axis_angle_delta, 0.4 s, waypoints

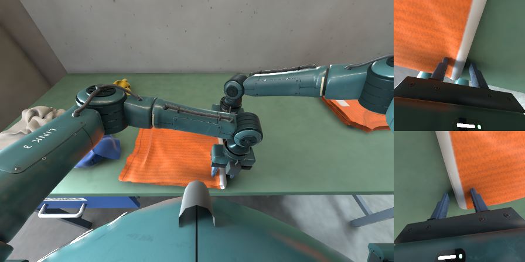R 510 -94 824, 0 12 -99, 4 99 12, 50. L 337 -85 823, 0 12 -99, -3 -99 -12, 50. Base. Head 0 48. Camera 108 0 1281, 67 0 -74, 0 -100 0

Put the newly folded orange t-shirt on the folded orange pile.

right position: 0.0 0.0 -0.3
left position: 0.0 0.0 -0.2; rotation: -0.69 0.03 -0.72 0.1; gripper: 5.0
base: 0.0 0.0 0.0
